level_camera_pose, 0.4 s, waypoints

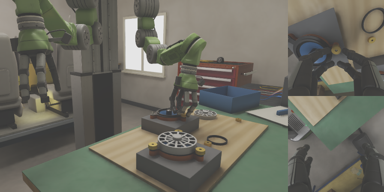R -256 116 536, 13 99 -9, 17 -11 -98, 126, tips 18 -74 147, 18 74 147, -18 74 147, -18 -74 147. L 144 251 789, -15 99 -8, 47 0 -88, 28, tips 19 22 146, 18 -22 147, -18 -11 143, -18 11 143. Base. Camera 351, 0 23 97, 100 -1 0
R436529384513599491517489402126t500500500i500500500m500500500r500500500 L536563447485599492547500412028t500500500i500500500m500500500r500500500 B500500500

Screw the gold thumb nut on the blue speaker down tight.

L539562445498598483599500485029t500501500i500499500m500489504r500511504
